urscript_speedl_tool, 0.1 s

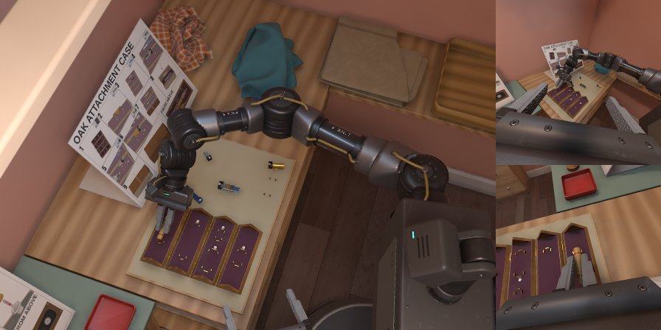R -198 1404 588, -21 77 -60, -94 0 33, 13. L 38 1052 287, -29 37 88, 96 8 28, 110. Camera 1461, 1 88 48, 100 -2 0

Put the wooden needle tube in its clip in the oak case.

speedl(in_tool([-0.013, -0.009, 0.015, 0.00, 0.00, 0.00]), a=5) # right
rq_move(255) # right
speedl(in_tool([0.000, 0.000, 0.000, 0.00, 0.00, 0.00]), a=5) # left
rq_move(0) # left
